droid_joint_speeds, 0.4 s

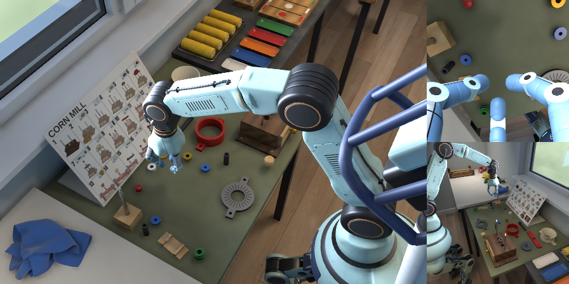R joints 14 16 92 2 59 152, 476 -122 205, 2 -2 -100, -97 -23 -2, 22, tips 0 -19 146, 17 9 146, -16 10 146. Torso joints 188. Base. Camera 277 570 1190, 7 -62 -78, -99 -11 0

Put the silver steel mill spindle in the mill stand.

[-0.33, 0.50, -1.03, -0.06, 0.55, 0.10, 0.84, 0.000, 0.000, 0.000, 0.000, 0.000, 0.000, 0.000, 0.000, 0.000, 0.000, 0.000, 0.000, 0.000]
